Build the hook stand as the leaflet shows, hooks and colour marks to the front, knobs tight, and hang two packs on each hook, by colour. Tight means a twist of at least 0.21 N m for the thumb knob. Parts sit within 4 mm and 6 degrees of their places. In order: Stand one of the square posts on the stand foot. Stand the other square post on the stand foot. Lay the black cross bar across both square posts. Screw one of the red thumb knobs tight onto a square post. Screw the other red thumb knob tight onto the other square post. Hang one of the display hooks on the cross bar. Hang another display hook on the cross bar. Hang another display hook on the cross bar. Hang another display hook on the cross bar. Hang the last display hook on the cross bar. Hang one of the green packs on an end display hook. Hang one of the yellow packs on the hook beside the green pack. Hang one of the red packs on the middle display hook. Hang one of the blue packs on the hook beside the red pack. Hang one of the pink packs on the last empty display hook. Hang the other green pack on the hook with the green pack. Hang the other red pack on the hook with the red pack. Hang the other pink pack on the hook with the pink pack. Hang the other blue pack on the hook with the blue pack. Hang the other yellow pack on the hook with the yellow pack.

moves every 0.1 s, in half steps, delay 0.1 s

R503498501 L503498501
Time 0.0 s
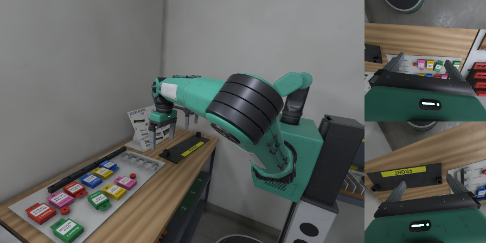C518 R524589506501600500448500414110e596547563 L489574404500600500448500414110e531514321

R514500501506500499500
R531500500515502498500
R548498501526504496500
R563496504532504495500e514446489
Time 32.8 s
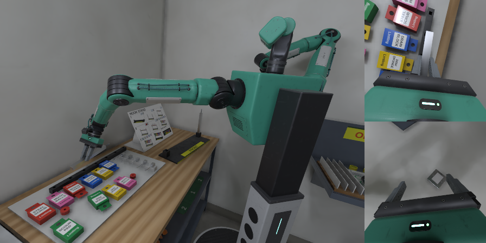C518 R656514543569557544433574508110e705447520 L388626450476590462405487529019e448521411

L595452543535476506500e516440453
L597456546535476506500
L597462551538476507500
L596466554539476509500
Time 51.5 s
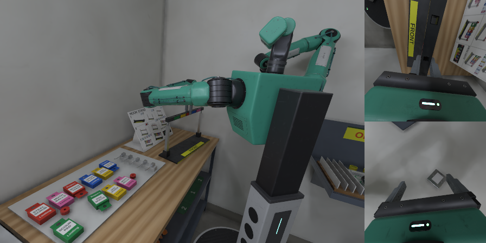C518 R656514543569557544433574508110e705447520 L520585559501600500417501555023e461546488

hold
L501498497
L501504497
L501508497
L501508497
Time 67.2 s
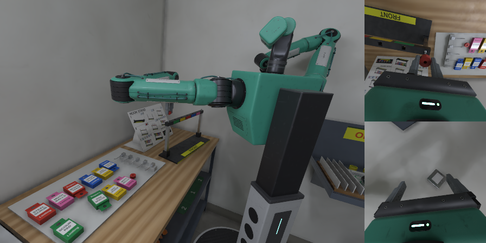C518 R656514543569557544433574508110e705447520 L487573509500600500445500416029e445527426

L503526496
L501526497
L501524497
L504520498
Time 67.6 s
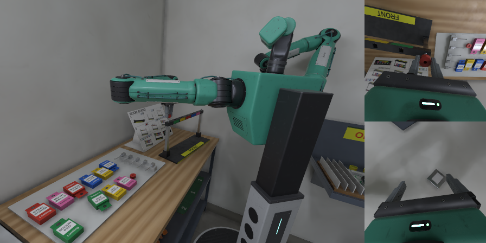C518 R656514543569557544433574508110e705447520 L487580508500600500445500416029e445527425

L504516498
L504512498
L502510499
L502508499
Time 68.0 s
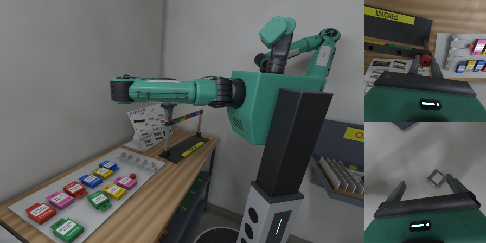C518 R656514543569557544433574508110e705447520 L487583508500600500445500416029e445528425

L502504499
hold
L504498498
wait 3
L504500498500546500506
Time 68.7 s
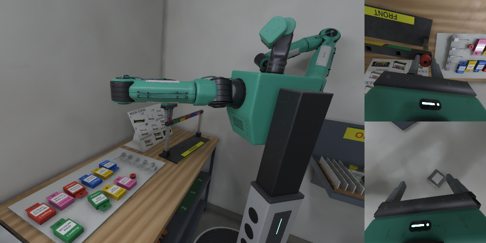C518 R656514543569557544433574508110e705447520 L487584508500600500445500416029e445528425

L504500498500590500500
L502500499500604500500
L502500499500606500500
L504500498500606500500
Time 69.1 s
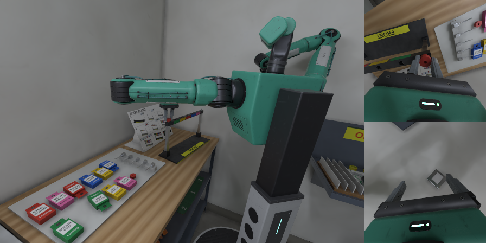C518 R656514543569557544433574508110e705447520 L487584508500600499407500464029e445528425

L504500498500606500500
L502500499500606500500e497494504
L502500499500604500500
L504500498500604500500
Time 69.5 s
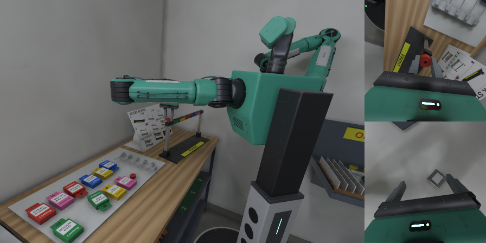C518 R656514543569557544433574508110e705447520 L487584508500600500409500542029e445528425

L503500496500606500500
L504500498500606500500
L504500498500606500500
L502500499500606500500
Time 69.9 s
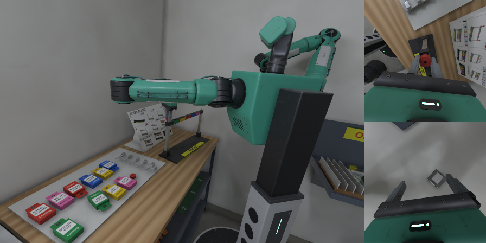C518 R656514543569557544433574508110e705447520 L487584508500600500457500590029e445528425

L502500499500606500500
L504500498500606500500
L504500498500606500500
L503500496500606500500
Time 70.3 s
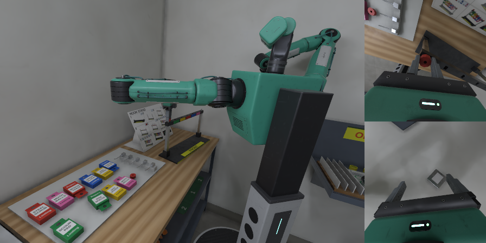C518 R656514543569557544433574508110e705447520 L487584508500600499534501594029e445528425

L501500497500608500500
L502500499500606500500
L504500498500606500500
L504500498500604500500
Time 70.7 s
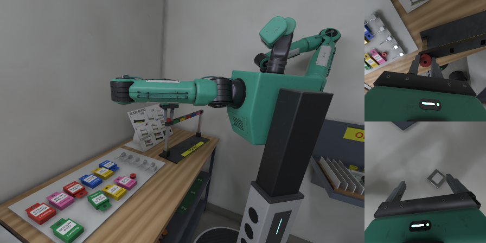C518 R656514543569557544433574508110e705447520 L487584508500600499595500532029e445528425

L504500498500598500500e497494504
L502500499500562500500
L501500497500522500500
hold
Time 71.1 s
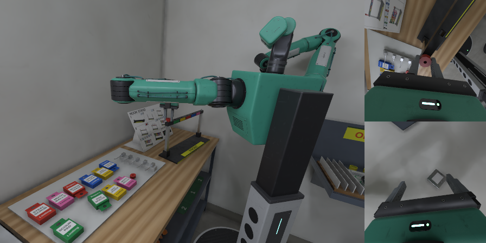C518 R656514543569557544433574508110e705447520 L487584508500600499597500476029e445527425

hold
L504500498500498500512
hold
hold
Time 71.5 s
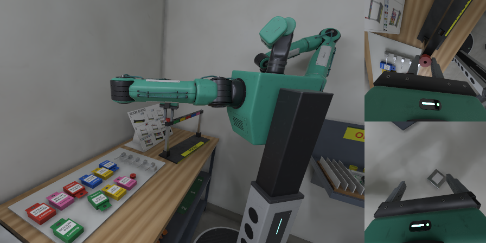C518 R656514543569557544433574508110e705447520 L487584508500600499597500475041e445527425

hold
L501496497500492500500
L501498497500456500500
L504498498500416500500
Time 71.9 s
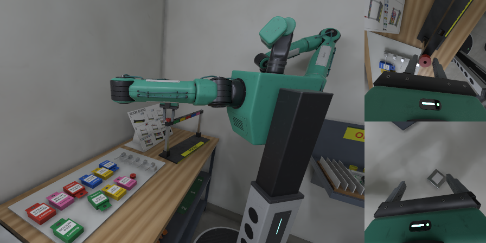C518 R656514543569557544433574508110e705447520 L487585508500600499597500478041e445527425

L504498498501398502500
L502498499501394502500
L502498499500394500500
L504498498500394500500
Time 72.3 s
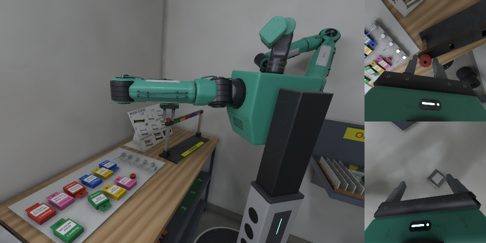C518 R656514543569557544433574508110e705447520 L487585508500600500589500545041e445528425

L504498498500396500500
L504498498500394500500
L502498499500394500500
L502498499500394500500
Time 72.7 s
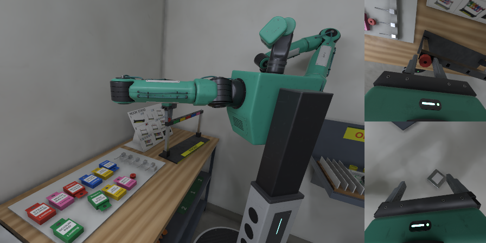C518 R656514543569557544433574508110e705447520 L487585508500600499520500598041e445528425

L504498498500394500500
L504498498500394500500
L504496498500394500500
L502496499500394500500e499496507
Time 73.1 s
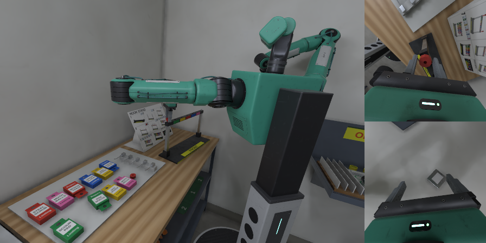C518 R656514543569557544433574508110e705447520 L487585508500600500444500583041e445528425

L502498499498394501500
L501498497500392500500
L503498496500392500500
L504498498500394500500
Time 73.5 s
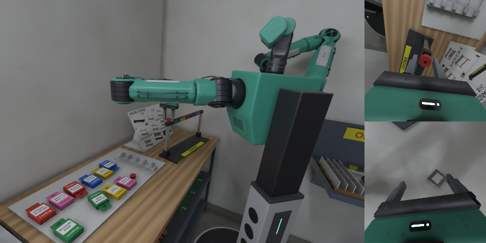C518 R656514543569557544433574508110e705447520 L487585508500600499404500527041e445528425

L504498498500396500500
L502498499501394502500
L502498499501394502500
L504498498500394500500
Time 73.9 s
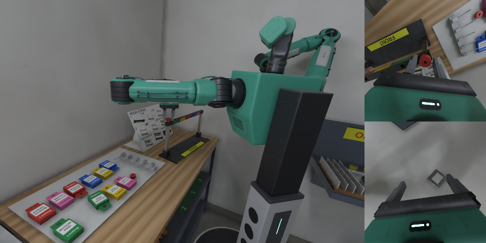C518 R656514543569557544433574508110e705447520 L487585508500600500419499442041e445528425

L504498498500394500500
L504498498500394500500
L504498498500394500500e497494504
L504498498500394500500
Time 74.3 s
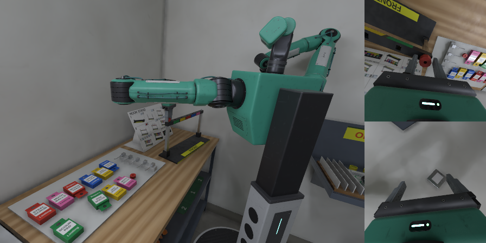C518 R656514543569557544433574508110e705447520 L487585508500600499475499403041e445529425

L502496499501394502500
L501498497500400500500
L504498498502430499500
L504498498500464500500
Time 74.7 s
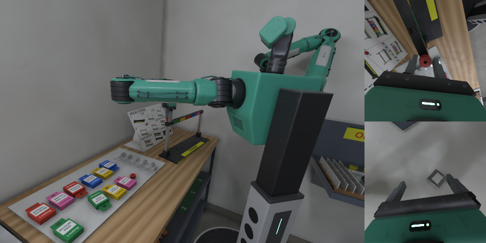C518 R656514543569557544433574508110e705447520 L487585508500600499551499414041e445528425

hold
hold
L502498499501500502500
L502498499501500502484
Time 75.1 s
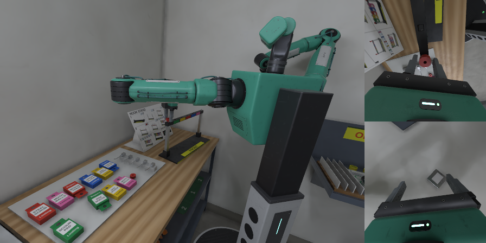C518 R656514543569557544433574508110e705447520 L487585508500600499564499423041e445528425

hold
hold
hold
L504498498500524500500
